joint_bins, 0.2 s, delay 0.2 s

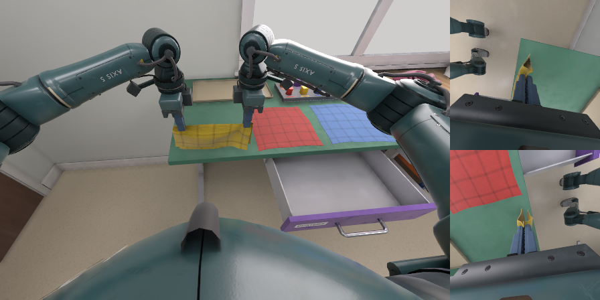R joints 83 28 -74 89 -97 102 -29, 499 -113 915, 0 1 -100, -100 3 0, 3. L joints 86 23 -78 85 -95 99 149, 505 83 913, 1 0 -100, 100 -3 1, 3. Torso joints 318. Base. Head -6 49. Camera 107 -8 1243, 66 -7 -75, -10 -100 0

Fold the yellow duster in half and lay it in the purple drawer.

128 134 128 145 132 129 138 10 127 133 129 146 130 130 142 1 128 128 128 128 128 128
